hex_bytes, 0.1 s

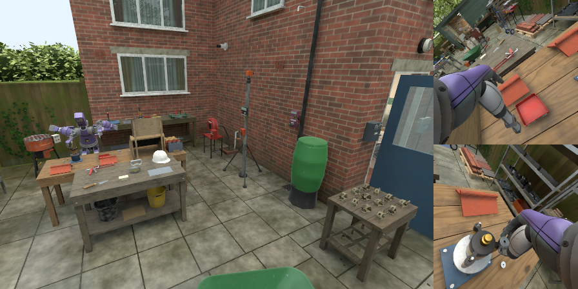R -2152 1121 2920, -1 100 1, -42 0 -91, 18, tips 16 31 124, 24 64 125, 7 63 125, -10 40 59. L -1779 1000 3088, 0 100 0, -41 0 91, 72, tips 15 12 123, 15 -106 124, 6 -44 74, -10 -40 66. Base. Camera 2097, 0 34 94, 100 -1 0

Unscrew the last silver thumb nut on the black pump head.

80080180A801809590F83800800800800800800800800800800800800800800800800800800405800800800800800800800800800800800800800800800
